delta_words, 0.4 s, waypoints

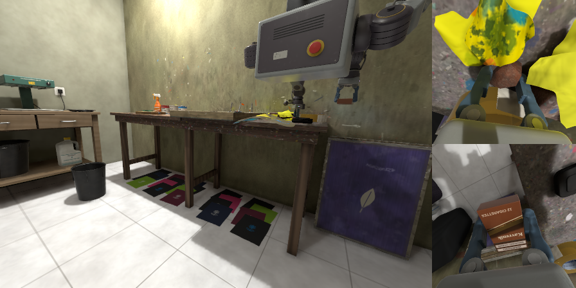R 593 -71 786, 0 100 0, -74 0 67, 53. L 556 31 1165, 0 100 0, 16 0 99, 34. Base. Camera 770, 1 20 98, 100 -3 0

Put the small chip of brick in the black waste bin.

R right 0 close 3 L down 1 close 34
